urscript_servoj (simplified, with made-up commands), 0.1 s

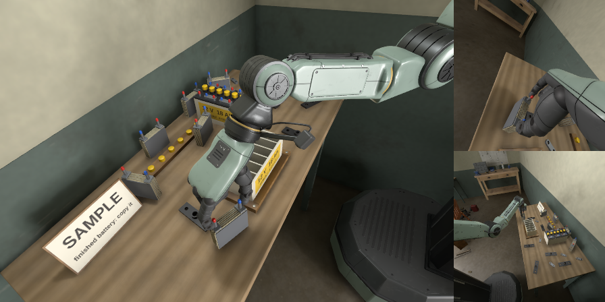R joints -49 39 64 13 -68 -21, 515 594 106, 0 0 -100, 36 93 0, 46, tips 20 11 149, 20 97 150, 8 54 76, -14 51 67. Torso joints 678. Base. Camera 341 803 539, 42 -58 -70, -85 -51 -9
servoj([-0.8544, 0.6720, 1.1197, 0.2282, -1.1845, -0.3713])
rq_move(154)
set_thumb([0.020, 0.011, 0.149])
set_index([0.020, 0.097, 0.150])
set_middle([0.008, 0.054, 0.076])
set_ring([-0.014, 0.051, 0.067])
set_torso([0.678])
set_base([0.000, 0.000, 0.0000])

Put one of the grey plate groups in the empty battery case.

servoj([-0.8547, 0.6736, 1.1953, 0.2087, -1.2559, -0.3312])
rq_move(188)
set_thumb([0.021, 0.036, 0.146])
set_index([0.022, 0.072, 0.146])
